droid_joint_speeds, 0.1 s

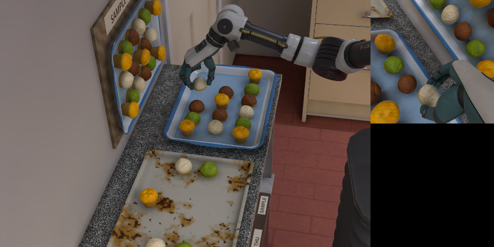R joints 30 42 73 55 -74 -30, 535 -502 72, 0 0 -100, 95 30 0, 38, tips 16 19 124, 23 72 125, 6 72 125, -10 42 59, -22 40 53. Torso joints 394. Base. Camera 363 918 1112, 12 -76 -64, -99 -11 -6

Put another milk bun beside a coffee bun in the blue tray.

[0.00, 0.01, -0.03, 0.01, 0.01, -0.02, 0.76, 0.000, 0.000, 0.000, 0.000, 0.000, 0.000, 0.000, 0.000, 0.000, 0.000, 0.000, 0.000, 0.000, 0.000, 0.000, 0.000, 0.000, 0.000, 0.00]
